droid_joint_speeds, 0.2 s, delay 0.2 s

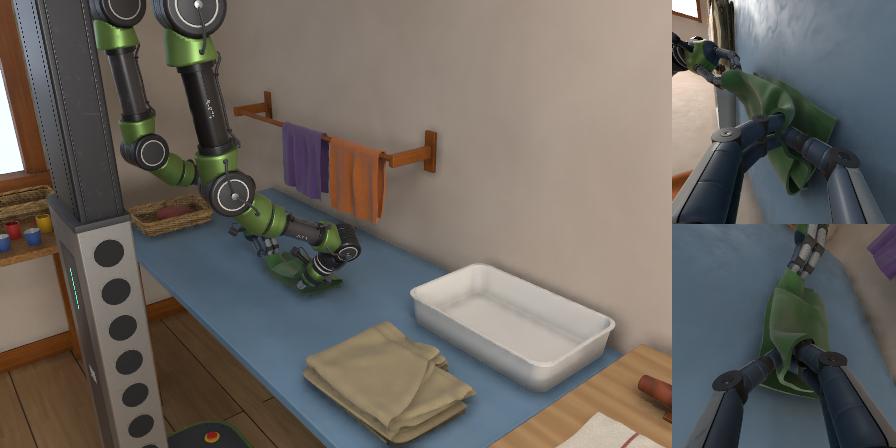R joints 9 0 62 28 -92 -57, 390 -96 54, 21 82 -53, 82 15 56, 0, tips 0 -6 145, 12 3 148, -12 4 147. L joints 7 -3 67 20 -68 -98, 403 106 45, 7 -85 -53, -8 52 -85, 0, tips 0 3 140, 12 -5 144, -12 -5 144. Torso joints 837. Base. Camera -406 -1345 811, 54 75 -38, 80 -60 -3

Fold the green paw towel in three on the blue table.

[0.00, 0.00, -0.01, 0.00, 0.01, 0.00, 1.00, 0.000, 0.000, 0.000, 0.000, 0.000, 0.000, 0.000, 0.000, 0.000, 0.00, -0.01, 0.01, 0.00, -0.01, 0.00, 1.00, 0.000, 0.000, 0.000, 0.000, 0.000, 0.000, 0.000, 0.000, 0.000, 0.000, 0.000, 0.000, 0.00]
